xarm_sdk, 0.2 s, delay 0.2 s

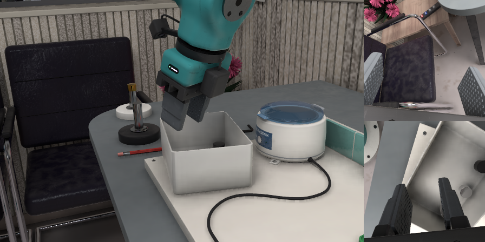R 666 -221 123, -4 35 -94, 99 13 1, 36. L 525 319 153, 89 -9 -45, -39 -68 -63, 94. Camera 305 -649 309, 60 72 -33, 76 -65 -4
right.set_servo_cartesian([666.4, -220.8, 123.4, 179.7, -20.5, 97.6])
right.set_gripper_position(323)
left.set_servo_cartesian([525.1, 319.2, 153.1, -125.6, -39.6, -71.4])
left.set_gripper_position(850)

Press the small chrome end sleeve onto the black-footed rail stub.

right.set_servo_cartesian([683.6, -224.1, 118.7, 179.8, -9.2, 119.0])
left.set_servo_cartesian([525.0, 319.3, 153.1, -125.6, -39.7, -71.4])
